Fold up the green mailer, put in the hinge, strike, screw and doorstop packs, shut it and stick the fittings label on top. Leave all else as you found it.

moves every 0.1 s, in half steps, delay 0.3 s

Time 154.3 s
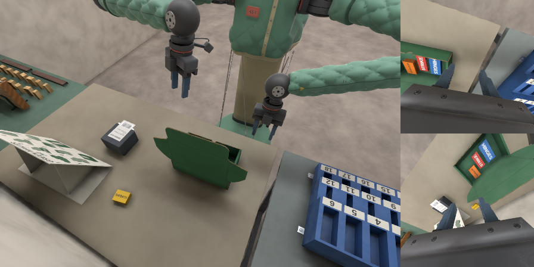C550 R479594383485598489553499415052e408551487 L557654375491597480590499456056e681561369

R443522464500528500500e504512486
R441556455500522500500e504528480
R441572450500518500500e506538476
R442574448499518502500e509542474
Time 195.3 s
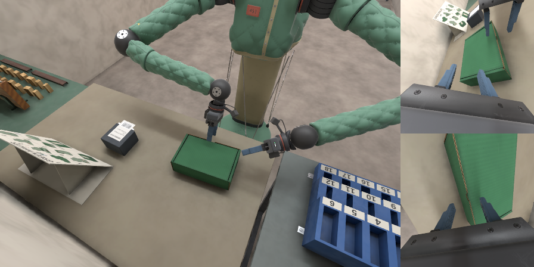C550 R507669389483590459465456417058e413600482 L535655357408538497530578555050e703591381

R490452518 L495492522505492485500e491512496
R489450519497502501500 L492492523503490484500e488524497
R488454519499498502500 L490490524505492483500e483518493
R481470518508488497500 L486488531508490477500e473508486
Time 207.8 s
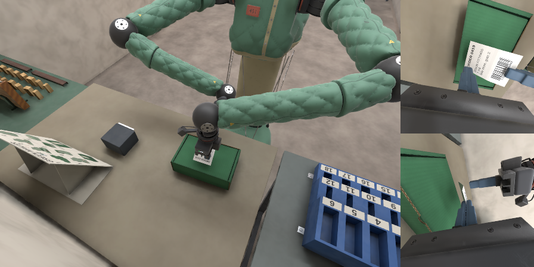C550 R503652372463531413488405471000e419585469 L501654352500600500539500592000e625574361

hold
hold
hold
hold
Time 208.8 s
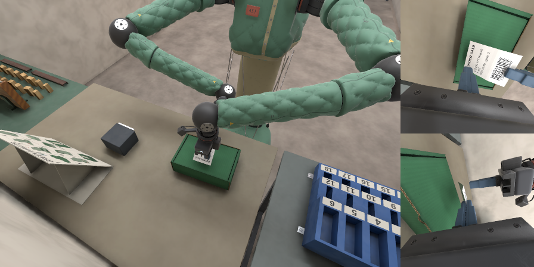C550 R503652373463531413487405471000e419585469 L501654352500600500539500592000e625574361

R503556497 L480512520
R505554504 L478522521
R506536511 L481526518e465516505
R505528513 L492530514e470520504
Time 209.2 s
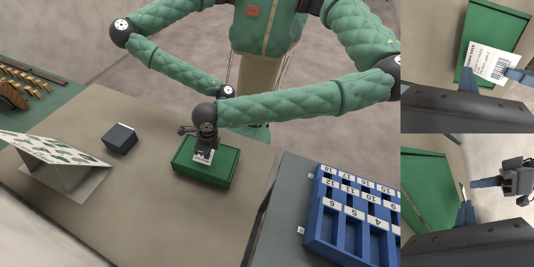C550 R503656372463531413488405471000e420588468 L499655353500600500539500592000e623575361

R506526511 L499530506
R507522509 L503534503
R506520507 L502538501
R503512503 L502536501
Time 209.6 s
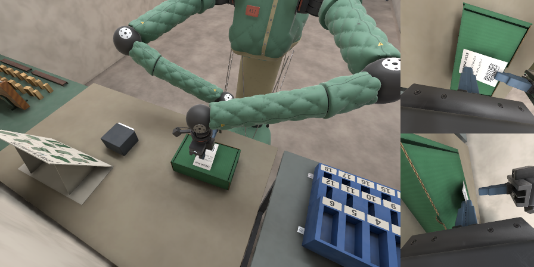C550 R503664374463531413487405471000e421592468 L496660356500600500539500592000e620577362

L501532503
L501524503
L502516501
L502506501
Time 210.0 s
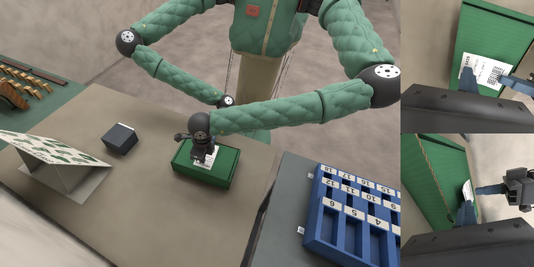C550 R504669375463531413488405471000e422595468 L496669356500600500539500592000e619582362

hold
hold
R501498503500500500516
hold
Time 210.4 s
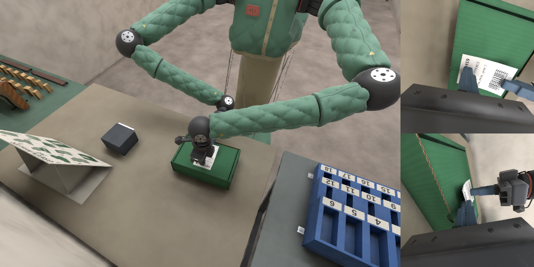C550 R504669375463531413488405471000e422595468 L496672356500600500539500592000e618584363

hold
hold
R507494514
R512490527
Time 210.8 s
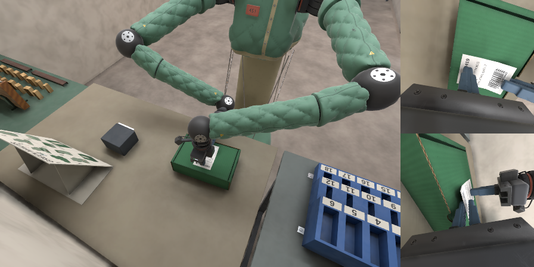C550 R504669375463531413488405471016e422595468 L496672356500600500539500592000e618584363

R516484538 L503498503
R518482543 L505486509e491498500
R514482548500492500500 L513480525e503492499
R508480556499478502500 L520482548e512496498
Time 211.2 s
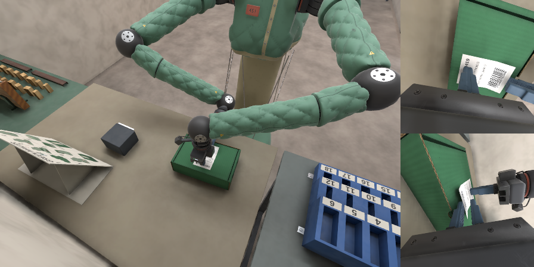C550 R505668377463531413488405471016e421595468 L496672356500600500539500592000e618584363

R503476564499468502500 L521496551
R499476567500464500500 L514510532
R500484550500472500500 L505516513
R500492524 L503514503
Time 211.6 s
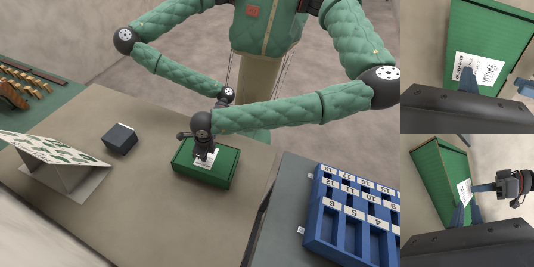C550 R507665387469531410490405470016e418593473 L498670361500600500539500592000e621582362

L503508499
R503498497500500500500 L503506497
L504498502
L506486507
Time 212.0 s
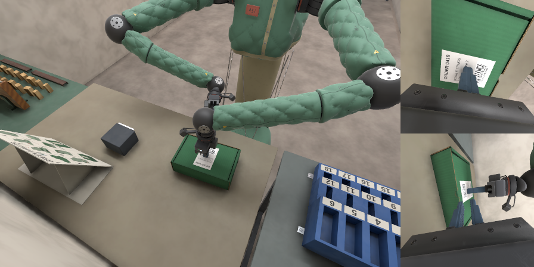C550 R507661398487531406496405469016e409586483 L500673366500600500539500592000e622584362

L514478523
L523480547e507494499
R503496503 L521494551
L515510531
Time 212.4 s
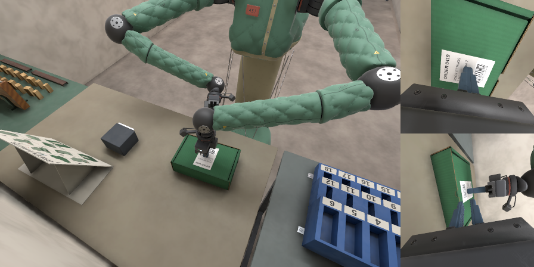C550 R507662397487531406496405469016e409586484 L500672366500600500539500592000e622583362

L508518512
L503516503
L502508501
L502504501
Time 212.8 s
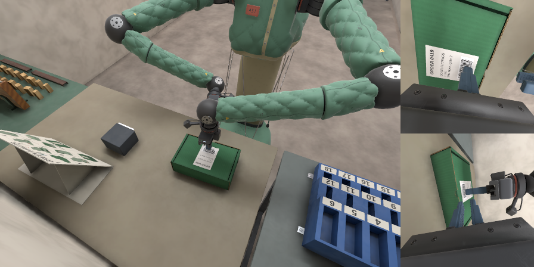C550 R507661398487531406496405469016e409586484 L504672375500600500539500592000e625583362

hold
hold
hold
hold
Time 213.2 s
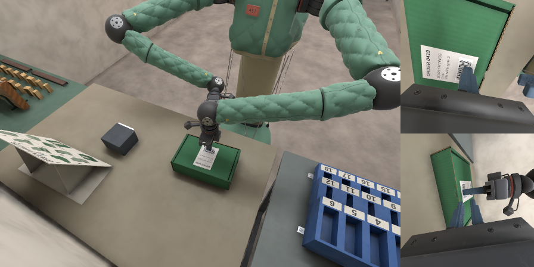C550 R507662397487531406496405469016e409586484 L503673375500600500539500592000e625584362

hold
R503498499
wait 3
R493488510500494500534 L502490501500500500540
R484480521500488500500 L503470499500500500540
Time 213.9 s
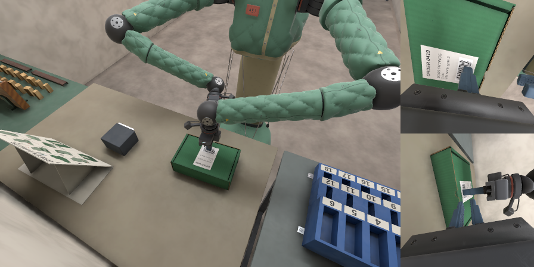C550 R507662397487531406496405469016e409586484 L503673375500600500539500592000e625584362

R479474528500486500500 L505440493500500500540e503476497
R481474529500486500500 L510420487500500500535e506462496
R482474527500486500500 L512412483e508462497
R484476526500486500500 L510414482e510466498
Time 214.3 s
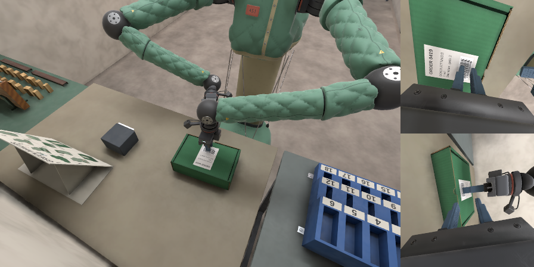C550 R504659400493531405498405469050e405582491 L504667374500600500539500592036e626580361

R483476523499486502500 L511414481e505462498
R483480523500486500500e482474551 L509422480
R487484514e487478534 L507448488
Re498488504 L503480497e494502498
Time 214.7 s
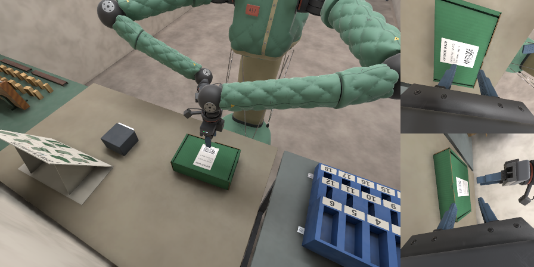C550 R500654405502531405500405469050e400576500 L505651370500600500539500592050e629573361

R504502502 Le489518500
hold
hold
hold
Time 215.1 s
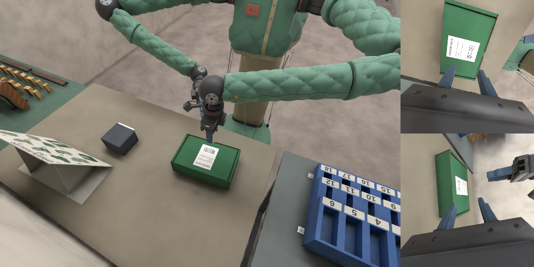C550 R498652408507531405502405469050e397572508 L506643368500600500539500592050e631567361

hold
hold
hold
hold
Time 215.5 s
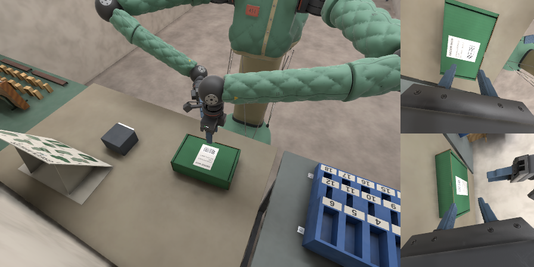C550 R498652408507531405502405469050e397572508 L506643368500600500539500592050e631567361

L504498500
L506498501
L504498500
hold
hold
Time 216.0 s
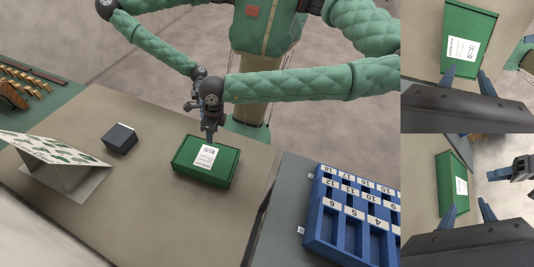C550 R498652408507531405502405469050e397572508 L506643368500600500539500592050e631567361

hold
hold
hold
hold
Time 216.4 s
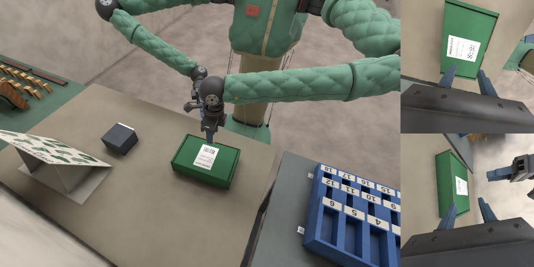C550 R498652408507531405502405469050e397572508 L506643368500600500539500592050e631567361

hold
hold
hold
hold
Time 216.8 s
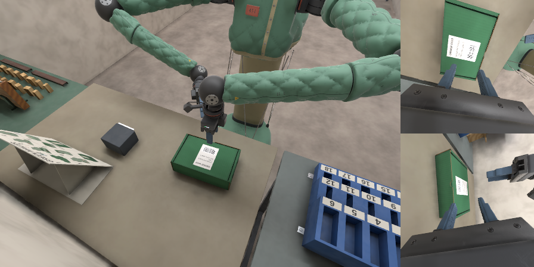C550 R498652408507531405502405469050e397572508 L506643368500600500539500592050e631567361

done
